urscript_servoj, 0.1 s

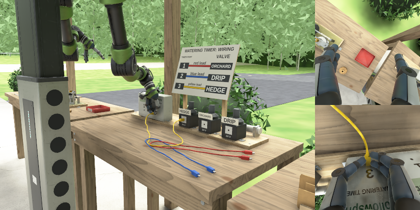R joints -36 17 70 -34 -102 -51, 516 11 72, 18 7 -98, 4 100 8, 8, tips 0 -12 144, 12 13 146, -12 13 146. L joints 58 36 87 61 -114 80, 512 656 386, 46 9 -88, 43 -90 12, 126, tips 0 75 145, 12 -74 147, -12 -74 147. Torso joints 809. Base. Camera -496 -1077 373, 68 71 -17, 72 -69 -1
servoj([-0.6220, 0.2972, 1.2220, -0.5857, -1.7726, -0.8819]) # right
rq_move(240) # right
set_thumb([0.000, -0.012, 0.144]) # right
set_index([0.012, 0.013, 0.146]) # right
set_middle([-0.012, 0.013, 0.146]) # right
servoj([1.0125, 0.6334, 1.5157, 1.0582, -1.9886, 1.3989]) # left
rq_move(0) # left
set_thumb([0.000, 0.075, 0.145]) # left
set_index([0.012, -0.074, 0.147]) # left
set_middle([-0.012, -0.074, 0.147]) # left
set_torso([0.809])
set_base([0.000, 0.000, 0.0000])

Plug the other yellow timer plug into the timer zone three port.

servoj([-0.6217, 0.2987, 1.2184, -0.5869, -1.7700, -0.8784]) # right
rq_move(248) # right
